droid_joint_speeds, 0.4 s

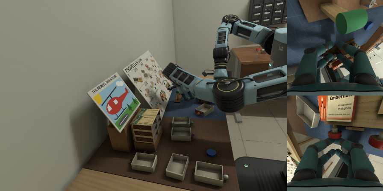R joints 120 41 -123 132 -75 36 -11, 335 -11 41, 0 50 -86, 0 -86 -50, 0, tips 19 -8 130, 19 5 131, -19 7 131, -19 -6 131. L joints 74 17 -71 67 -72 93 -47, 472 -8 35, -42 -46 -79, 1 -87 50, 5, tips 19 11 130, 19 -10 130, -19 -12 131, -19 12 130. Torso joints 564. Base. Camera 407 847 450, 35 -84 -41, -94 -32 -14

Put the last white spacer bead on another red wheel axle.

[0.00, 0.00, 0.00, 0.00, 0.00, 0.00, 0.00, 1.00, 0.000, -0.003, -0.001, 0.000, 0.000, 0.000, 0.000, 0.000, 0.000, 0.000, -0.003, -0.001, 0.00, 0.00, 0.00, 0.00, 0.00, 0.00, 0.00, 0.92, 0.000, 0.005, 0.003, 0.000, -0.007, 0.001, 0.000, -0.004, 0.001, 0.000, 0.004, 0.001, 0.000, 0.000, 0.000, 0.000]
